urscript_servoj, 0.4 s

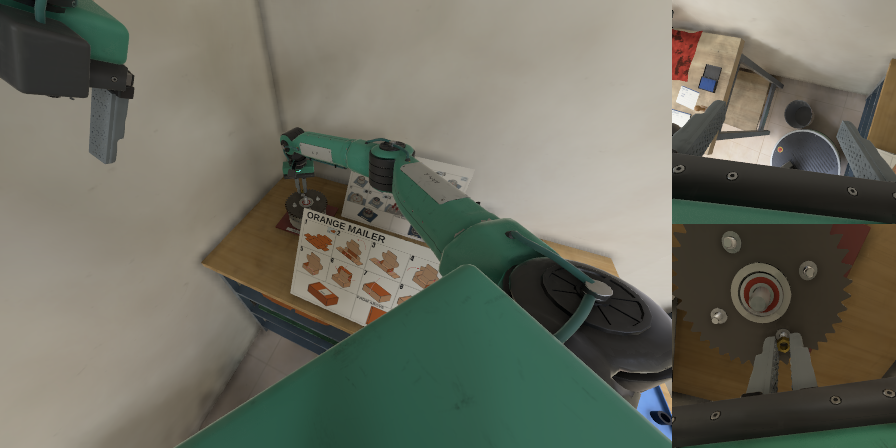R joints 78 21 -89 41 -96 79 -136, 796 -268 126, 0 -1 -100, 40 92 -1, 12. L joints 151 15 -105 106 134 -115 -66, 379 100 619, 10 59 -80, 64 -66 -40, 110. Torso joints 806. Base. Head -30 49. Camera 124 -40 714, 57 -33 -75, -50 -87 0
servoj([1.3592, 0.3625, -1.5479, 0.7115, -1.6727, 1.3861, -2.3720]) # right
rq_move(227) # right
servoj([2.6342, 0.2675, -1.8364, 1.8577, 2.3305, -2.0117, -1.1488]) # left
rq_move(0) # left
set_torso([0.806])
set_base([0.000, 0.000, 0.0000])
set_head([-0.5204, 0.8506])

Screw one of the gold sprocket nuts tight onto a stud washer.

servoj([1.3521, 0.3601, -1.5490, 0.7060, -1.6738, 1.3786, -2.3744]) # right
rq_move(238) # right
set_base([0.000, 0.000, -0.0001])
set_head([-0.5183, 0.8510])
